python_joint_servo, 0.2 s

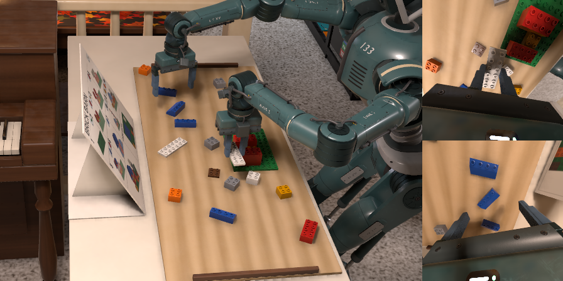R joints 96 2 -109 34 -71 84 -89, 628 -85 93, 0 1 -100, 87 49 0, 110. L joints 92 49 -92 103 92 -90 -21, 458 217 96, 0 0 -100, -97 -25 0, 31. Torso joints 344. Base. Camera 653 1668 1189, -7 -80 -59, -100 2 9
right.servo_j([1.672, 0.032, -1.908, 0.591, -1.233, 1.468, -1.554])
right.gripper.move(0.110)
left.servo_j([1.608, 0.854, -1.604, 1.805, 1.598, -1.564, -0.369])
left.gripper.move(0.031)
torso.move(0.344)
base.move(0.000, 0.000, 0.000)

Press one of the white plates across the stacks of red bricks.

right.servo_j([1.671, 0.033, -1.908, 0.593, -1.233, 1.467, -1.553])
left.servo_j([1.596, 0.773, -1.595, 1.927, 1.598, -1.559, -0.226])
left.gripper.move(0.000)
